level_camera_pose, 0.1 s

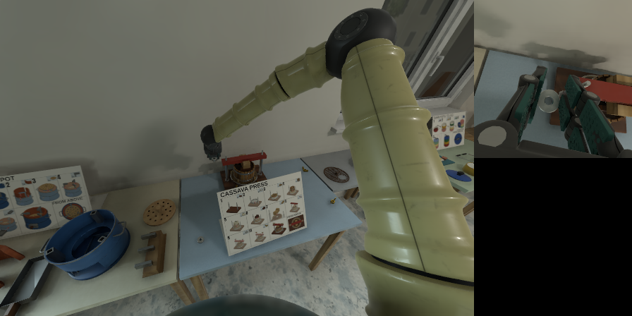R -124 491 693, -10 80 59, 99 0 16, 29. Base. Camera 779, 0 60 80, 100 0 0
R469623423490580559599500516029 B500500500

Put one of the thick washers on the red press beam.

R475623431491580559599500514000
